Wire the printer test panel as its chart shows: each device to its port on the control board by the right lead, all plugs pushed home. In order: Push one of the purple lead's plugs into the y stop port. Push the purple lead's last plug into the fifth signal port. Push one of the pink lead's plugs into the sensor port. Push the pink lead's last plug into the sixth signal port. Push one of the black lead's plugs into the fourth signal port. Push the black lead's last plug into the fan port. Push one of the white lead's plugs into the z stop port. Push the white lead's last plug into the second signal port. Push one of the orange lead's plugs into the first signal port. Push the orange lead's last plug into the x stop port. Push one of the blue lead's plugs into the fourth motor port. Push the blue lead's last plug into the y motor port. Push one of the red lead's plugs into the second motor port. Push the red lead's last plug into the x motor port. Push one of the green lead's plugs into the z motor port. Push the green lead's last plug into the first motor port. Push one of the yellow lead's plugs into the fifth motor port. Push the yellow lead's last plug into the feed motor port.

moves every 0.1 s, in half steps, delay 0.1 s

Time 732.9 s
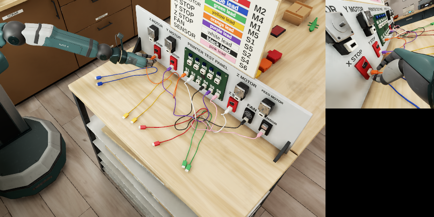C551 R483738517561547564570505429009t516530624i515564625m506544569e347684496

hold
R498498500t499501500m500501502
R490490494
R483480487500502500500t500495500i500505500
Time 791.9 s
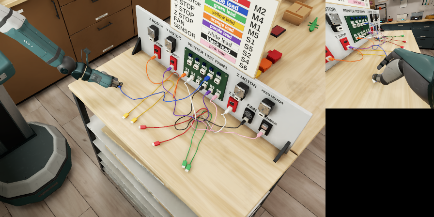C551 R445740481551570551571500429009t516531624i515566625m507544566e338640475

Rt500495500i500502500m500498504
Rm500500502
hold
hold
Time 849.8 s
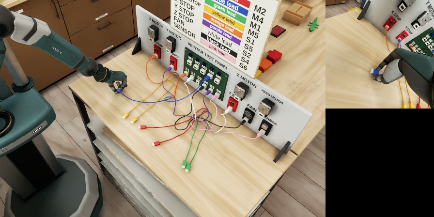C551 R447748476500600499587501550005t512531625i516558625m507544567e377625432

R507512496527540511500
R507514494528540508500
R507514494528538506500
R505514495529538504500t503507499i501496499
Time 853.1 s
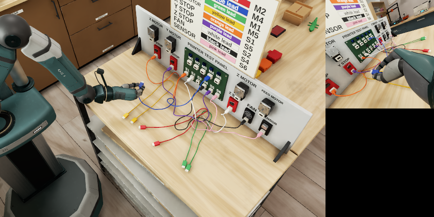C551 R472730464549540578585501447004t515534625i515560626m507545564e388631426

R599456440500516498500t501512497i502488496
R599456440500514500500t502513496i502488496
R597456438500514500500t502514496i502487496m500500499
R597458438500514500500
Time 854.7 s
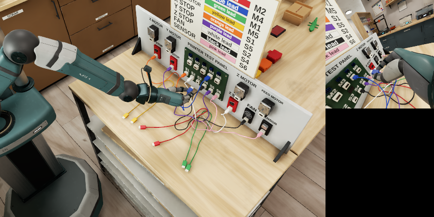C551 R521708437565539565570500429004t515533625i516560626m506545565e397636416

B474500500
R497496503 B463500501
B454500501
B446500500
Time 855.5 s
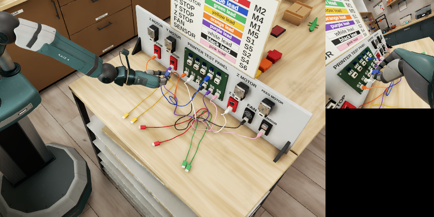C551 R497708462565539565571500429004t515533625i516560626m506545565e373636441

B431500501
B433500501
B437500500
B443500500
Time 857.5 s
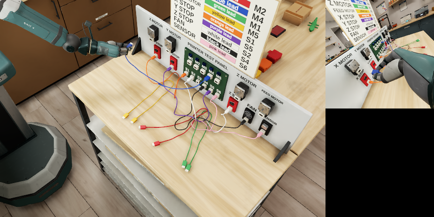C551 R458708503565539565571500429004t515533625i516560626m506545565e334636481

R563502462498506502500
R583500447498508502500
R595500438498508502500t501507498i501492497m500500501
R597502440498508502500t501508498i501491497
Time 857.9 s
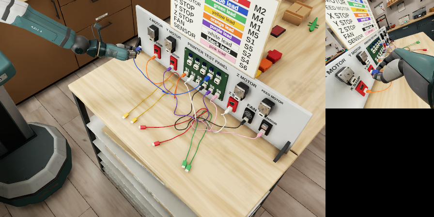C551 R468708498566541563569501427004t515533625i516560626m506545565e340642479

R587512467t501510498i502490497m500500499
R573520496500500500500t501511497i502489497
R552518513500498500500t501513496i502488496m500500498
R534510517t502514496i502487496
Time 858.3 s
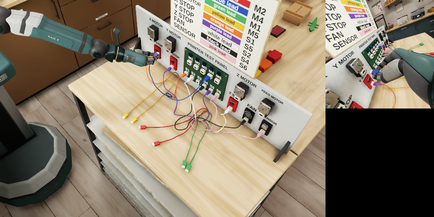C551 R489711491568542560566501425004t515534625i516560626m506544564e351658478

R524504515500498498500
R518502517t501509497i501490497m500501499
R510500510500498500500t501506498i501493498
R503498503500500500500m500500501
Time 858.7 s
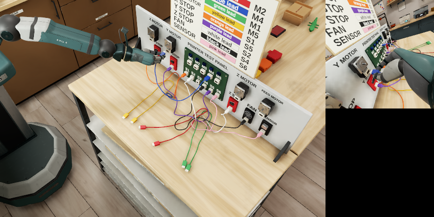C551 R494712494567542561567501426003t515534625i516560626m506544563e355666479

Rm500499502
hold
hold
R504502501
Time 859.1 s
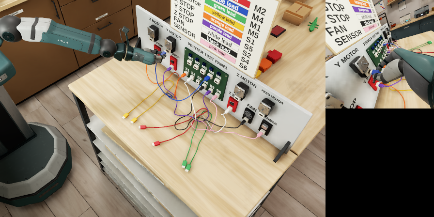C551 R495712495567542561567501426004t515533625i516560626m506544565e355667479

R508504500
R509504502
R507500503
hold
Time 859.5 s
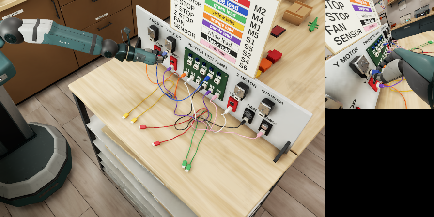C551 R497713495567542561567501426004t515533625i516560626m506544565e356669479

R502500502500500500500
R502500502
R502500502
hold
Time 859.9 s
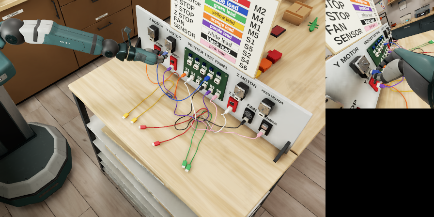C551 R497713496567542561567501426004t515533625i516560626m506544565e357670480

Rt501508498m500500501
Rt502509498i501491497
Rt502510498i501490497m500500499
Rt502511497i501489496m500501498
Rt502513496i502488496
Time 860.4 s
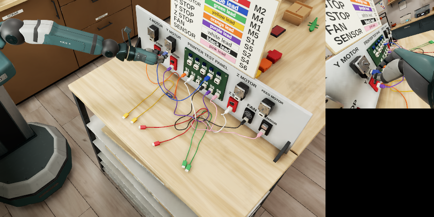C551 R497713496567542561567501426004t515533625i516559626m506544565e357670480

Rt502515495i502486495
Rt503516495i503485495m500500499
R500498502502500502500
R502496502505502503500i503485494
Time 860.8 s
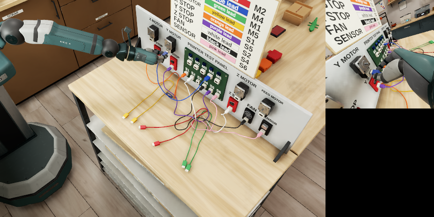C551 R497713496567542561568501426004t515534625i516559625m506545563e357670480

R502494502505502503500
R502496502503502503500
R502496502503502503500
R502496502505502503500
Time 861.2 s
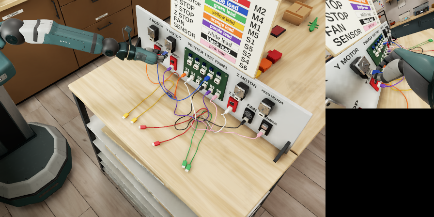C551 R497712496566542562567505426003t514534625i517559625m506545563e357670480

R503496503
R503496505503500503500
R504498507503500503500
R506498509505500503500
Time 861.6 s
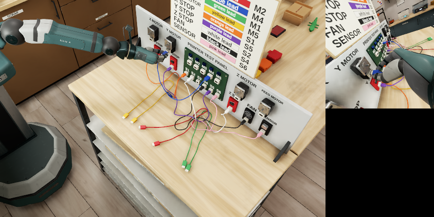C551 R497712496566542562566508425003t513534625i517559625m506545563e357671480

R506498509t505516495i501485495
R504498509502500502500
Rt507516495
hold
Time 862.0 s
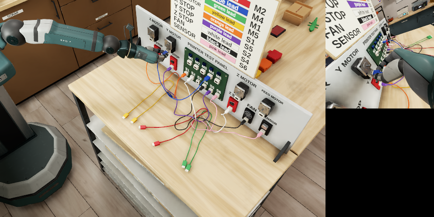C551 R498712497565542563565511425003t513534624i516560625m506545563e357672480

hold
R502500510507502505500t508523491i505477490m500500501
R503500512512504508500t508530487i506470485
R503500514t509530487
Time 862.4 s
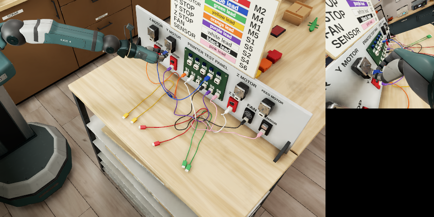C551 R498712497565542563565513425003t513535624i515560625m506545563e357672480

R505502513i506469485
R507500513495496497500i506470486m500500499
R509498512490494494500
R508496517492494492500
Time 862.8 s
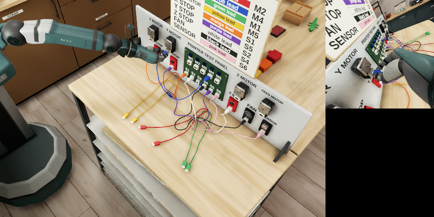C551 R498712497565542564564516425002t513535624i516559625m506545563e357672480

R506496519494496493500
R504500518500498500500
R501502516507502505500t505530486i506469485
R503504516512504510500
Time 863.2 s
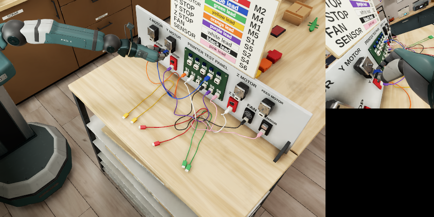C551 R498711498565542563566510426002t514536624i515560626m506545562e357673481

R505506513512504510500
R505504513508502507500
R505502511
R505502513498498498500
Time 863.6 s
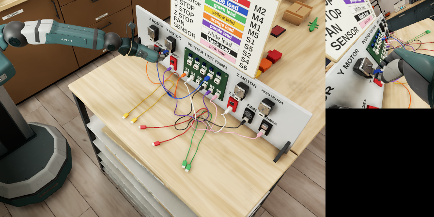C551 R498711498565541564562520424001t512537624i516560626m506545562e358674481

R503504514495496495500
R503504514495496495500
hold
hold
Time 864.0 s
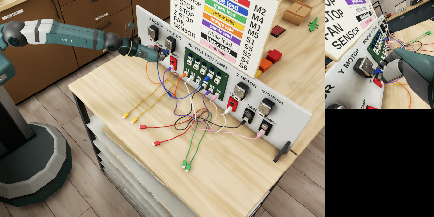C551 R498711498565541564564517425001t512537624i516561626m506545562e358674481

R502504508495498497500
R501504504490496494500t506521492i504476490m500500502
R500504500490496492500t504505498i501492497m500499507
R500504498492496492500t502494500i499503499m500500507
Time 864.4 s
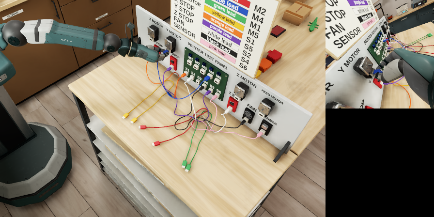C551 R498711498565542563565513425001t513536624i516560626m506545563e357673481

R500504498495498495500t502492500i499505499m500499509
Rt501493501i499505500
hold
R500500498t500499500i500501500m500500503
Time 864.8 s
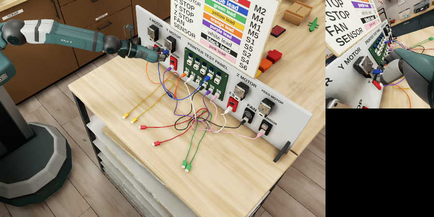C551 R498712498565542563567507426010t515529624i515565625m506543572e357672480

Ri500499500
hold
R498500502m499501501
hold
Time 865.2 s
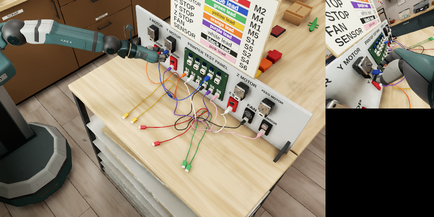C551 R498712498565542563567507426011t515528624i515565625m507543575e357672480

hold
R492490492
R482478483500502500500t500497500i500503500
R471468478
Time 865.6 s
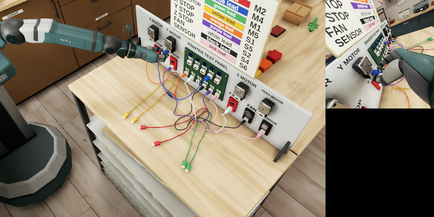C551 R498712497565542563566507426011t515528624i515565625m506544575e357670480

R462464476498502500500m500500499
R447462471490500500500
R430462468480496502500
R423474474462488504500
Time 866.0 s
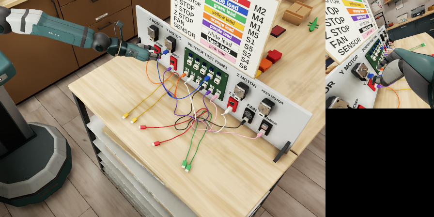C551 R488704491566545560566503425016t515526624i515568625m506544575e351656478

R422490482444480506500
R426508487436474508500
R426516489436472508500
R428526491436472508500
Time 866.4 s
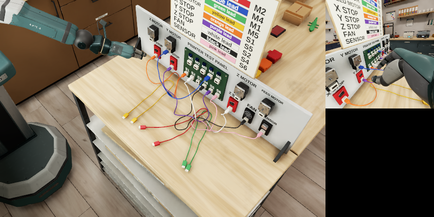C551 R471703485557568547576479439016t515525624i515568625m506544574e339641476

R431534493436470508500
R433538494436468508500
R431534494438468507500
R431530493439468509500
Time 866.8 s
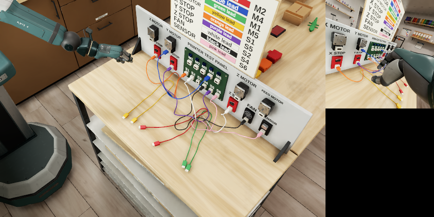C551 R458710483547584525586462467016t515525624i515568625m506544574e332634476

R431528493439466509500
R431526493440466507500
R431526494440466507500
R431528493441464509500
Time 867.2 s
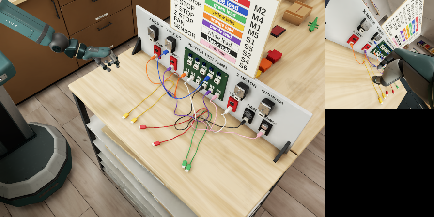C551 R443716479541591496591459506016t515525624i515568625m506544574e324628476

R431528493441464509500
R430530491440462507500
R432530490442462506500
R438530489446466508500
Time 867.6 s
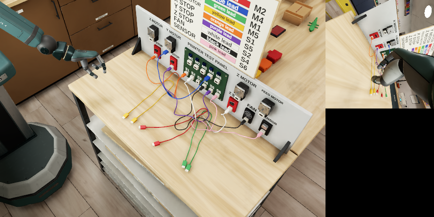C551 R427723476544583465584477549016t515525624i515568625m506544574e318624476

R446528489452470506500
R461520492464476504500
R474514493478484503500
R487506495490494502500
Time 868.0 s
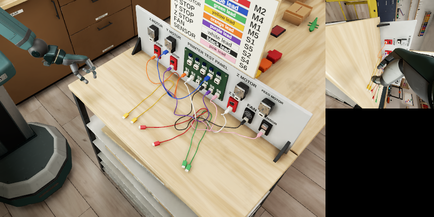C551 R418727474550571451573496568016t515525624i515568625m506544574e314622476

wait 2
R500500500500500500500
hold
R500494500e502494500
R500480500e502480500
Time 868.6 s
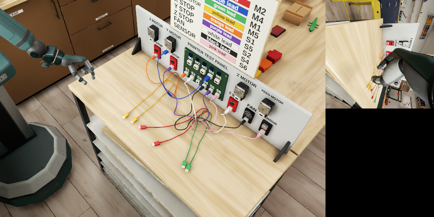C551 R416728473551569449571500571016t515525624i515568625m506544574e313622476

R500466500e500466500
R500456500e498458500
R500446500e492454500
R500450500e494454499
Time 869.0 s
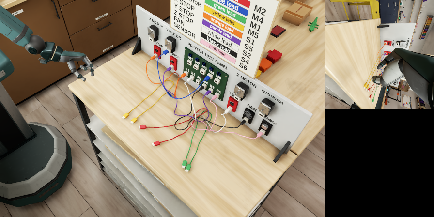C551 R416721473551569449571500571016t515525624i515568625m506544574e313616476

R500456500e500458500
R500460500e502458500
R500456500e498456500
R500454498e498456500
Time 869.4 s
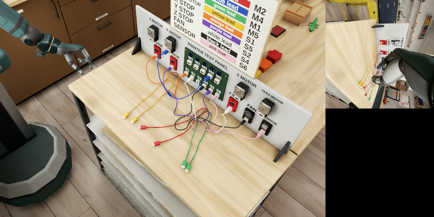C551 R416711473551569449571500571016t515525624i515568625m506544574e312606476

R500456498e500458500
R500458500e500458500
R500460500e502458500
R500458500e502458500
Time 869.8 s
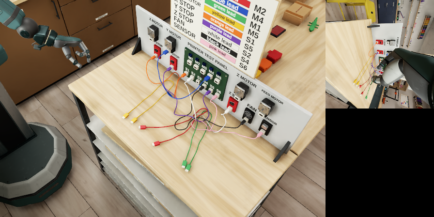C551 R416702473551569449571500570016t515525624i515568625m506544574e312597476

R500460500e502458500
R500466500e506462501
R500478500e510470500
hold
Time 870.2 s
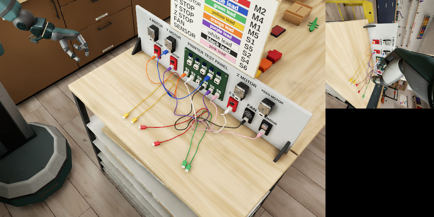C551 R416694473551569449571500570016t515525624i515568625m506544574e313588476

hold
hold
hold
hold
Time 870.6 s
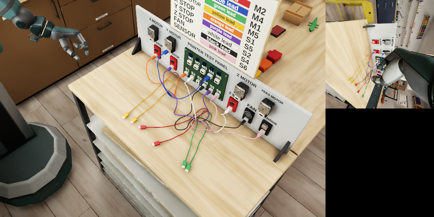C551 R416693473551570449571500570016t515525624i515568625m506544574e314587476

hold
B504500500
B509500500
B515500500
